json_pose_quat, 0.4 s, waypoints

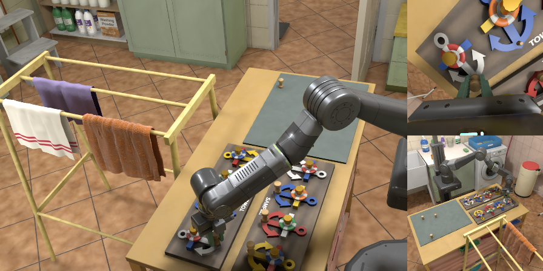R 596 445 49, 0 0 -100, -57 -82 0, 21. Base. Camera 179 1142 1109, 39 -67 -64, -90 -41 -12
{"arm": {"position": [0.596, 0.445, 0.049], "rotation": [0.000, 0.955, -0.297, 0.003], "gripper": 0.021}, "base": [0.000, 0.000, 0.000]}

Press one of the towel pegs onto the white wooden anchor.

{"arm": {"position": [0.596, 0.445, 0.037], "rotation": [0.000, 0.954, -0.299, 0.001], "gripper": 0.012}}
